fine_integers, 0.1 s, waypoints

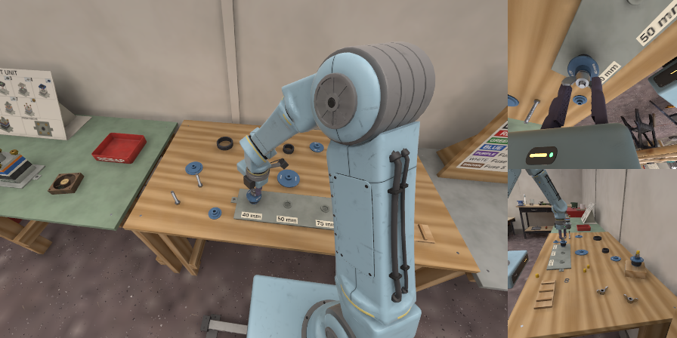R 412 231 86, -1 0 -100, -67 -74 1, 32. Base. Camera 18 193 653, 65 8 -76, 12 -99 0
41216,23105,8649,29315,-11225,-209,3212,0,0,0

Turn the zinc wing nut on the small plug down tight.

40732,23755,8649,25847,-17734,-149,3206,5,18,0
